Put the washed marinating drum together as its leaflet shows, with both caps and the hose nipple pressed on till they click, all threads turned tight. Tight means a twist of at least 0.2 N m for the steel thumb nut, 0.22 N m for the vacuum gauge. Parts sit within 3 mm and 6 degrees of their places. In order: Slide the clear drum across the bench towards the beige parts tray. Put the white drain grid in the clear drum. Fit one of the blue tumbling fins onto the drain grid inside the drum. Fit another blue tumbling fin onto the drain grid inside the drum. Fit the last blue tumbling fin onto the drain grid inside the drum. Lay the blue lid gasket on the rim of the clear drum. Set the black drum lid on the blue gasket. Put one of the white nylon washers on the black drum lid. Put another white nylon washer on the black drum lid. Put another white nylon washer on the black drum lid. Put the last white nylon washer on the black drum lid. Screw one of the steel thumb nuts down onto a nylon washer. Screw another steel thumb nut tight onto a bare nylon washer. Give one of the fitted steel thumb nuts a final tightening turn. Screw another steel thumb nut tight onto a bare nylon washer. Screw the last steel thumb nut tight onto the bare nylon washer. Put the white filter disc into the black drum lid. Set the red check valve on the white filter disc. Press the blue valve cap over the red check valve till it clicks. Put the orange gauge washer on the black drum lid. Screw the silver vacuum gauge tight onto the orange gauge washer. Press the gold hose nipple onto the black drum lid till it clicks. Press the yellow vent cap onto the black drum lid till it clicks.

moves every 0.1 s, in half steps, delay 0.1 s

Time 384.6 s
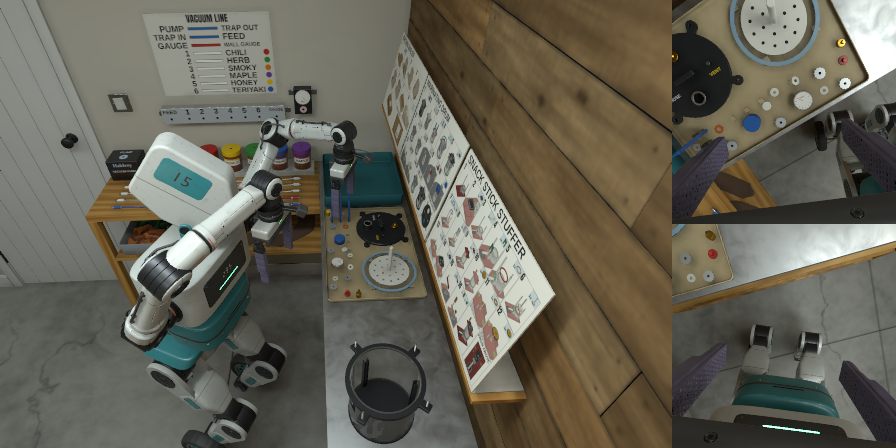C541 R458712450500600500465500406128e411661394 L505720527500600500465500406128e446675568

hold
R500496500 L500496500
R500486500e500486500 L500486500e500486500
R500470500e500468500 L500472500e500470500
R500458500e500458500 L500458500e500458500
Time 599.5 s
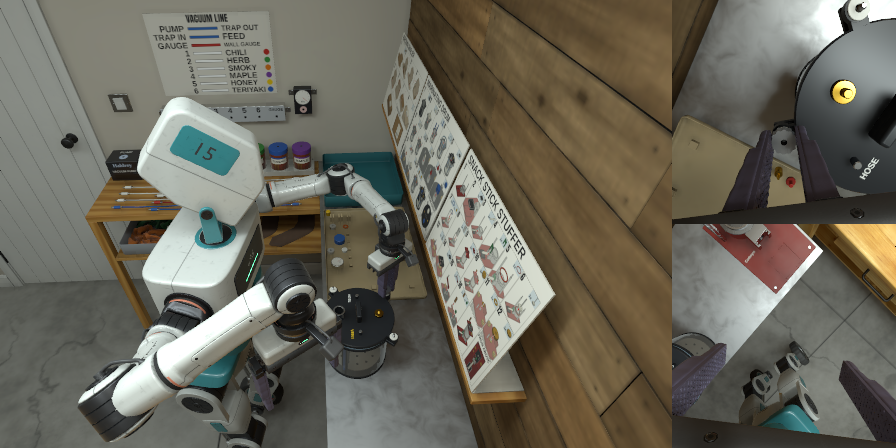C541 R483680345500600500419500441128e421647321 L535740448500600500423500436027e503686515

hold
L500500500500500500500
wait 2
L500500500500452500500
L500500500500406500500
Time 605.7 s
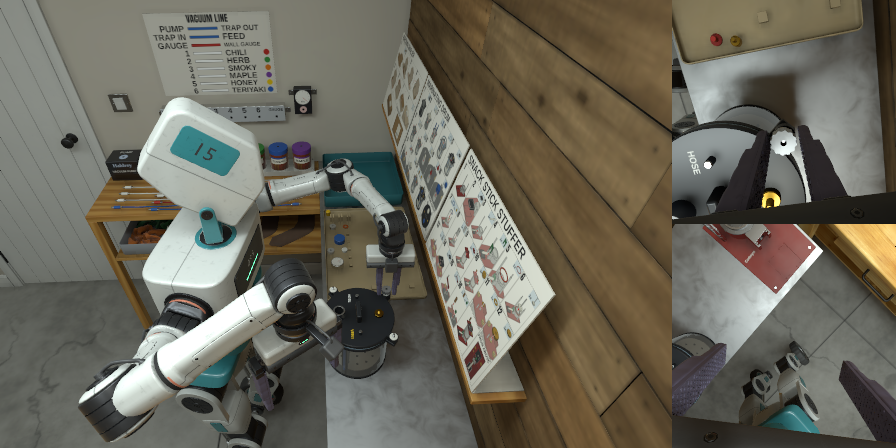C541 R483680345500600500419500441128e421647321 L536741448501600500599499511032e502682515

L500500500500390500500
L500498500500396500486
L500500500500436500500
hold
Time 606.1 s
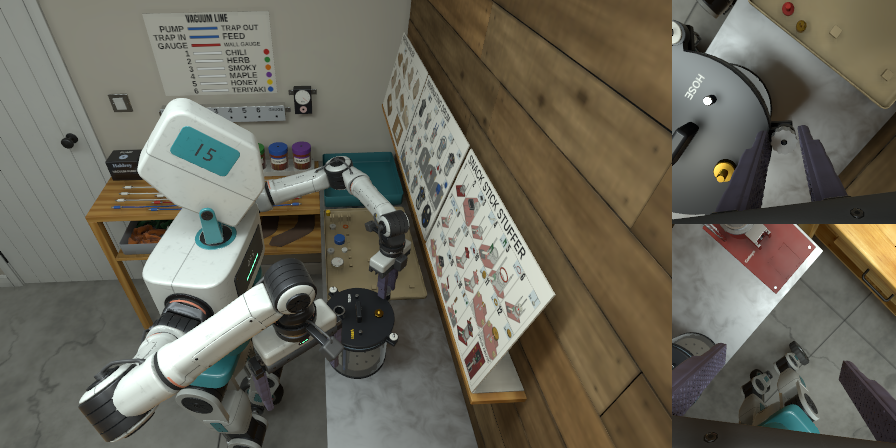C541 R483680345500600500419500441128e421648321 L536741448500600500563500578032e502679515

L500500500500498500500
hold
L500500500500500500492
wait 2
L500500500500546500500
L500500500500594500500
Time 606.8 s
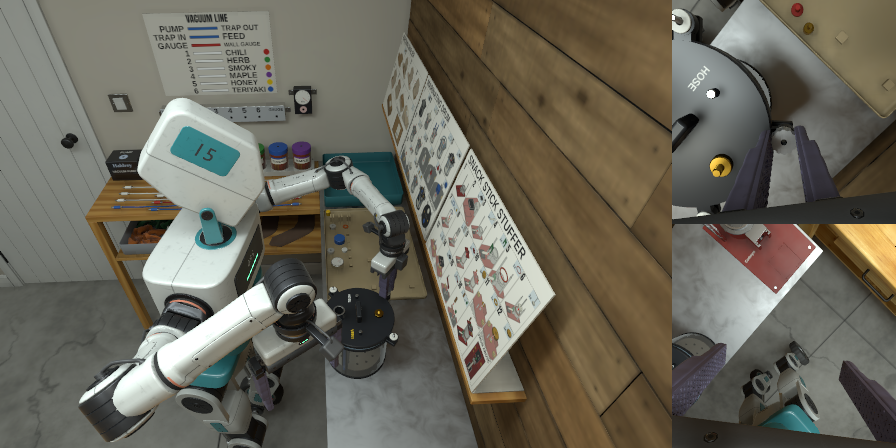C541 R483680345500600500419500441128e421648321 L536741448500600500564500577025e502679515

L500500500499610498500
L500500500499610498500
L500500500500610500500
L501500502500610500500
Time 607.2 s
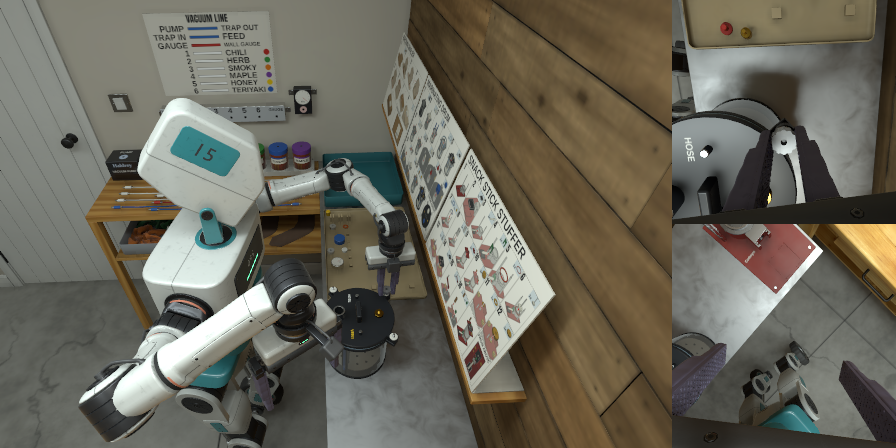C541 R483680345500600500419500441128e421648321 L535741448500600500600500505025e502682515

L501500502500610500500
L501500502500610500500
L501500502500610500500e500500500
L503500500500610500500
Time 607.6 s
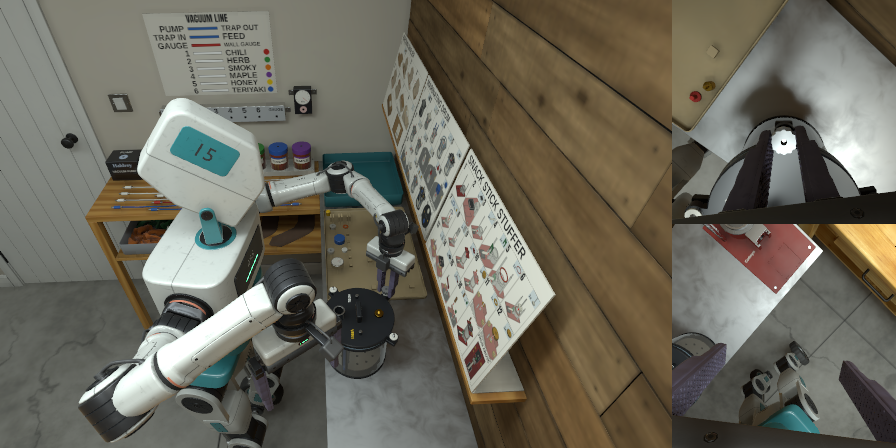C541 R483680345500600500419500441128e421648321 L535741448500600500570500429025e503684515

L503500500499610498500
L503500500499610498500
L502500499500610500500
L502500499500610500500
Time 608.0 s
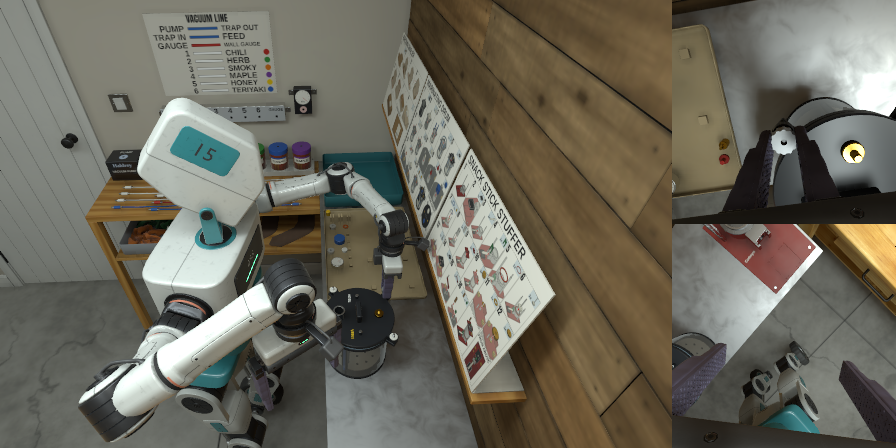C541 R483680345500600500419500441128e421648321 L535741448499600500493500400025e503685515

L502500499499610498500
L502500499499604498510
L502500499500564500508
L502500499500522500500
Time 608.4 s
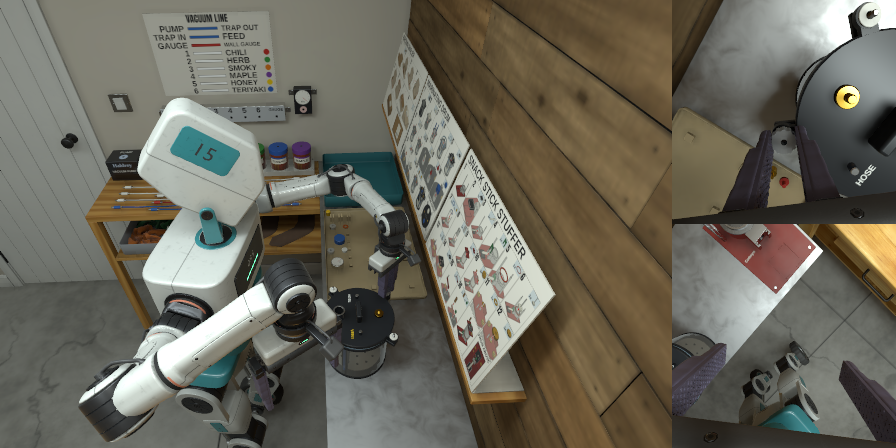C541 R483680345500600500419500441128e421648321 L535741448499600500425500434025e503686515

hold
L500502500500492500500
L500502500500452500500
L499500498500410500500e498490501
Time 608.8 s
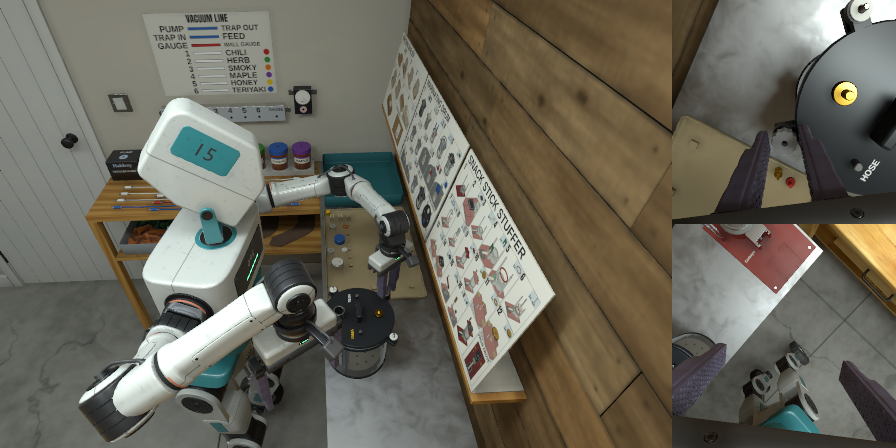C541 R483680345500600500419500441128e421648321 L536741448500600500427500431033e503686514

L500500500500392500500
L500500500500390500500
L500500500500390500500
L500500500500390500500
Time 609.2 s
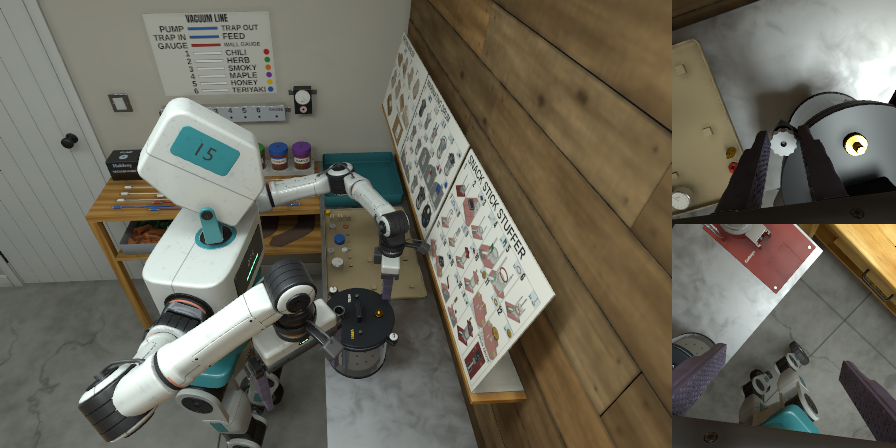C541 R483680345500600500419500441128e421647321 L536741448500600500500500400033e503685515

L500500500500390500500
L500500500500390500500
L500500500500390500500
L500500500499390498500e498488501
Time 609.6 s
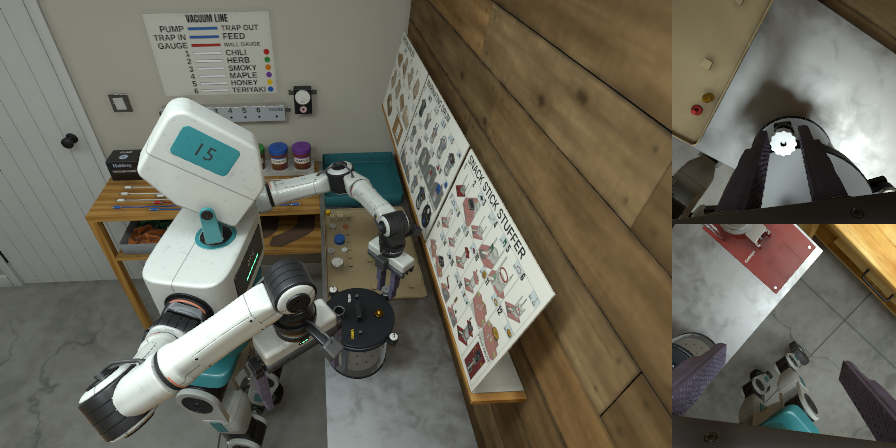C541 R483680345500600500419500441128e421647321 L536741448500600500575500433033e503684515

L500498500499390498500
L500498500500390500500
L500500500500390500500
L500502500500390500500
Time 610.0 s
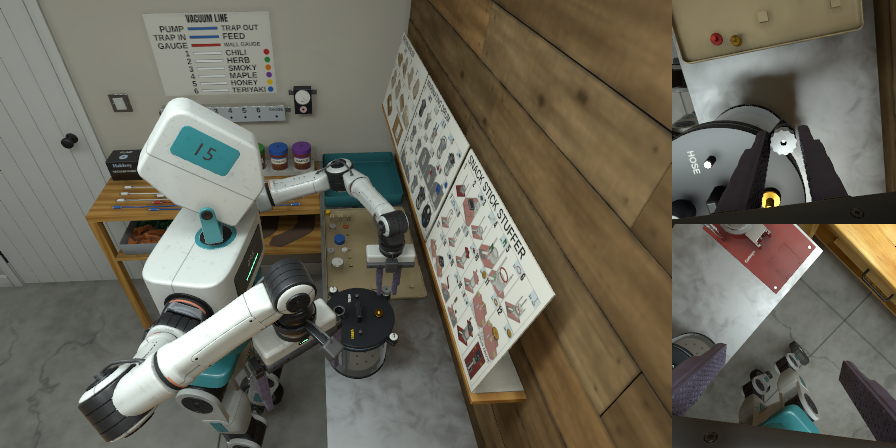C541 R483680345500600500419500441128e421647321 L536741448500600500599500512033e502682515

L500500500500390500500
L500498500500398500485e495486503
L500500500500436500500
L500500500500478500500
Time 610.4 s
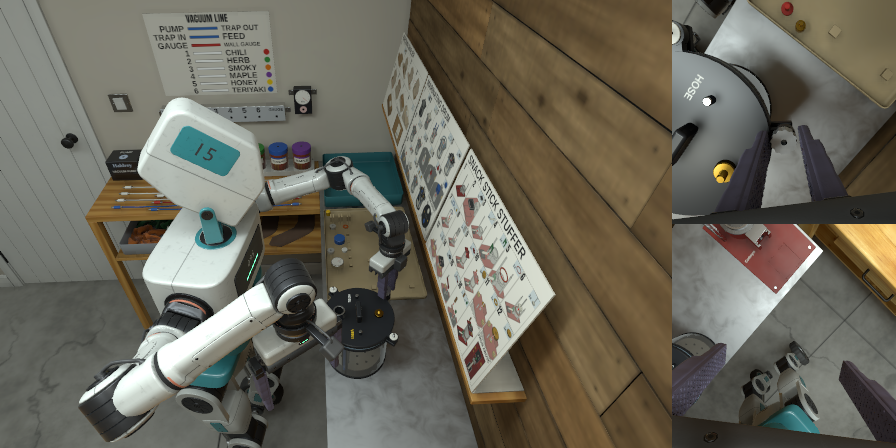C541 R483680345500600500419500441128e421648321 L535741448500600500563500578029e502680515

hold
L500500500500508500500
L500500500500548500491
L500500500500592500500
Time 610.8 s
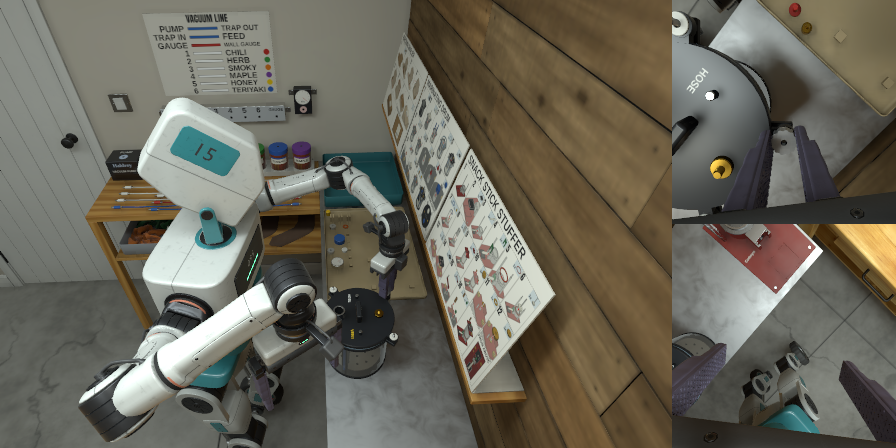C541 R483680345500600500419500441128e421648321 L535741448500600501565500576025e502679515

L500500500500610500500
L500500500500612500500
L500500500500612500500
L500500500500614500500
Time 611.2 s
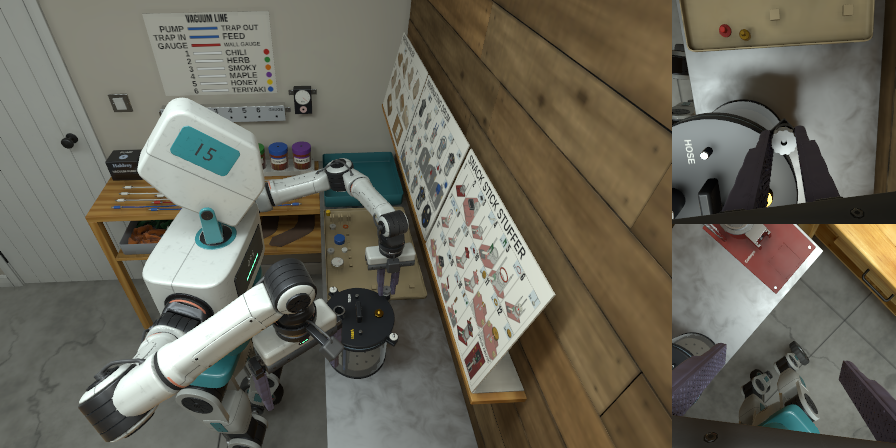C541 R483680345500600500419500441128e421648321 L535741448500600500600500503025e502682515

L500502500500614500500
L500502500500612500500
L500502500500612500500
L500502500500614500500e500502503
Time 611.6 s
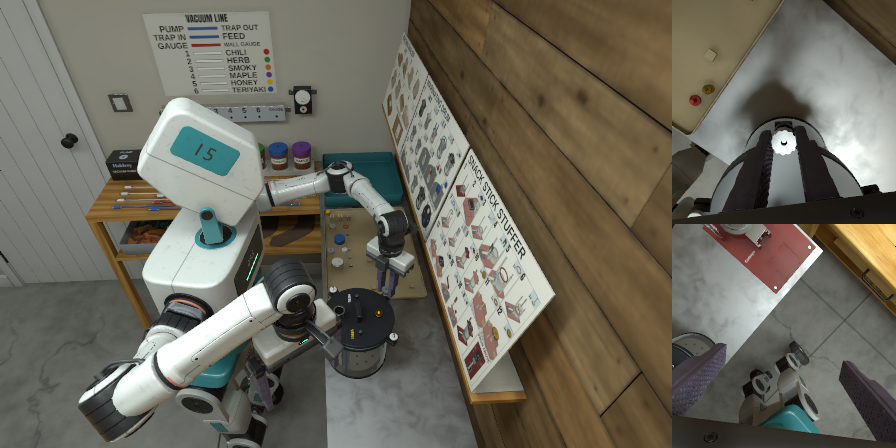C541 R483680345500600500419500441128e421647321 L535741448500600500568500426025e503684515

L500502500500616500500
L500502500500608500500
L500500500501568502500
L500500500500524500500
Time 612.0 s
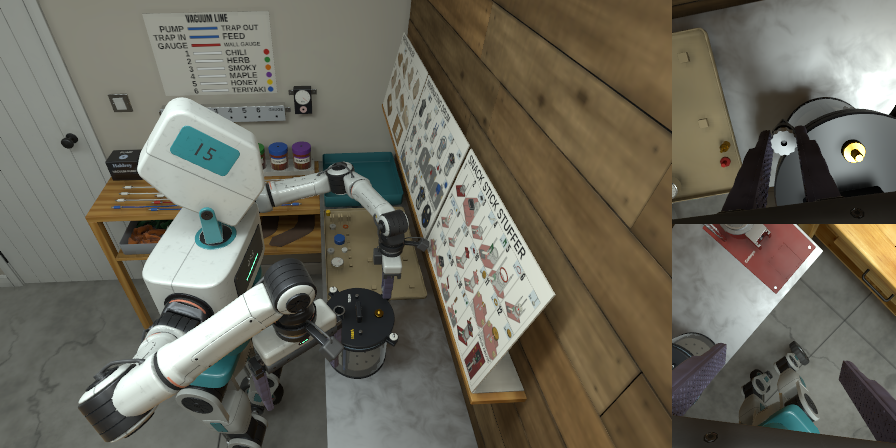C541 R483680345500600500419500441128e421647321 L535741448500600499495499400025e503685515

hold
L500500500500502500500
hold
L500500500500500500500
hold
L500500500500508500500
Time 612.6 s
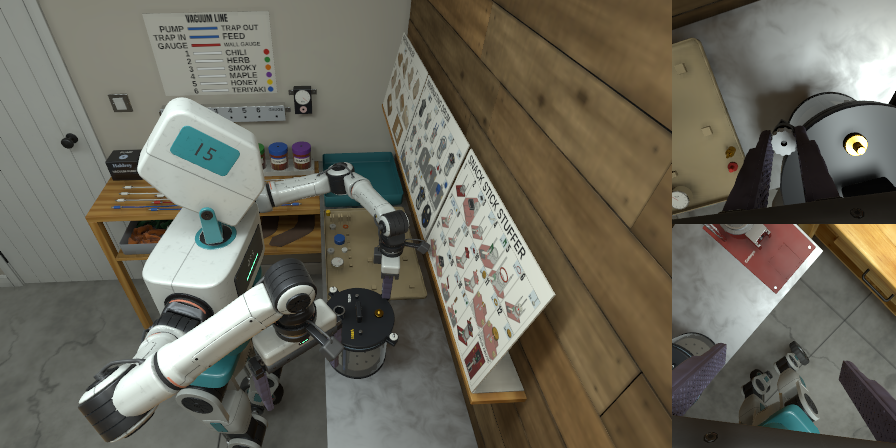C541 R483680345500600500419500441128e421647321 L535741448500600500490500400025e503685515

L500500500500544500500
L500500500500582500500
L500500500500602500500
L500500500500598500500
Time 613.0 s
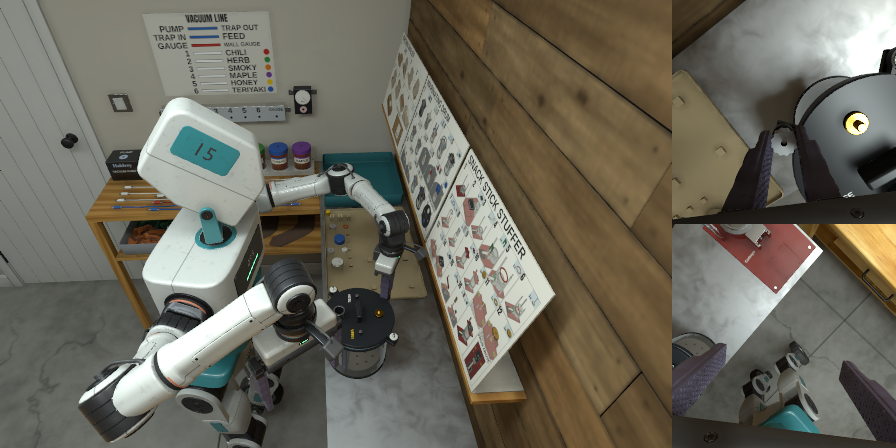C541 R483680345500600500419500441128e421647321 L535741448499600500451499413026e503686515

L500500500500560500500
hold
L500500500500506500500
hold
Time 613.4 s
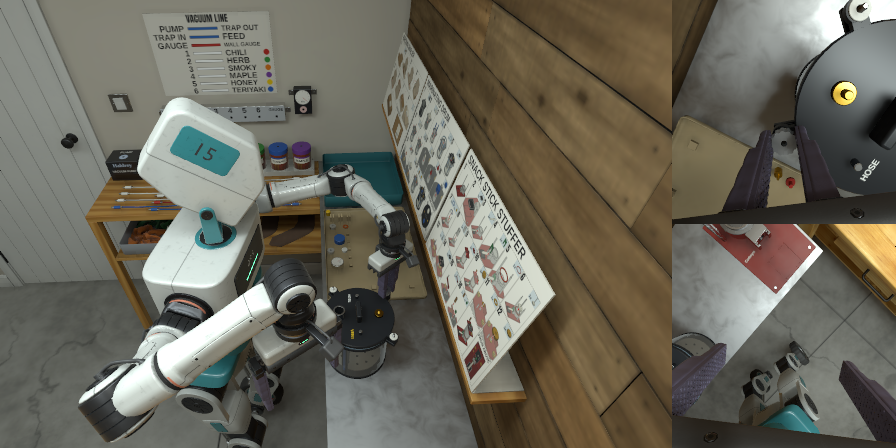C541 R483680345500600500419500441128e421647321 L535741448499600500424499435025e503686514

hold
L500500500500502500510
L500500500500502500508
hold
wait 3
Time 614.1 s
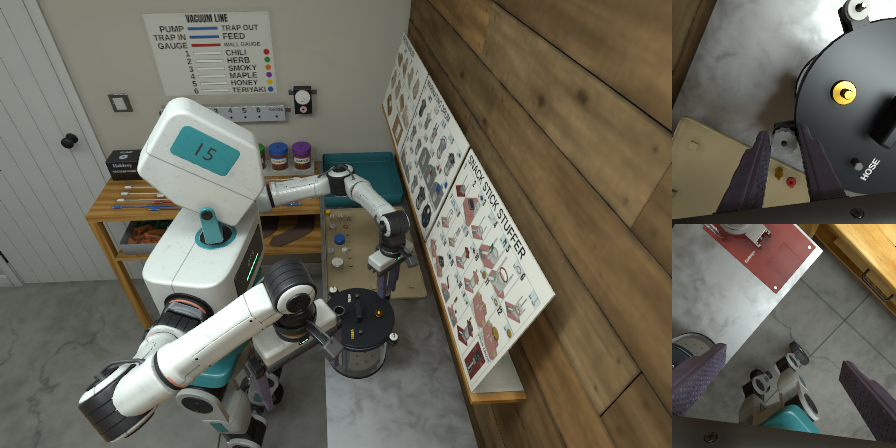C541 R483680345500600500419500441128e421647321 L535741448499600500423499436033e503686514

hold
hold
L500470500
L499438498500496500500
L495420493499484498500
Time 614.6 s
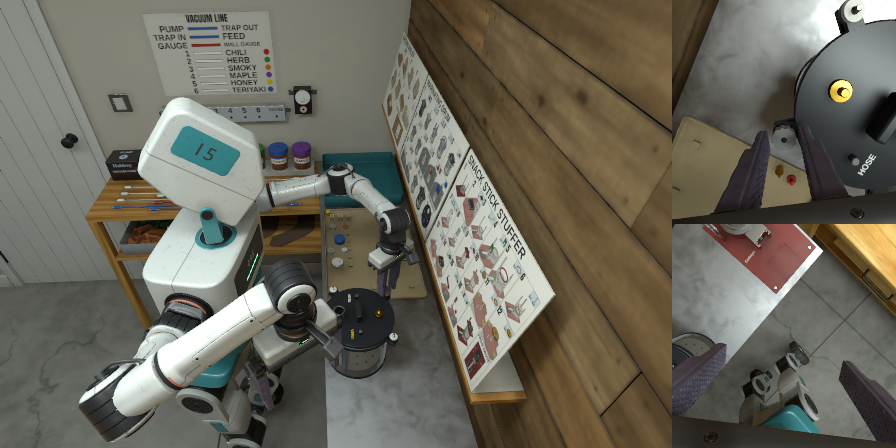C541 R484680345500600500419500441128e421647321 L536736448499600500423499436033e503685514

L489416488500470500500e492448481
L483424480500452500500e487432475
L477436475500436500500e481428477
L476444473500430500500e480436475
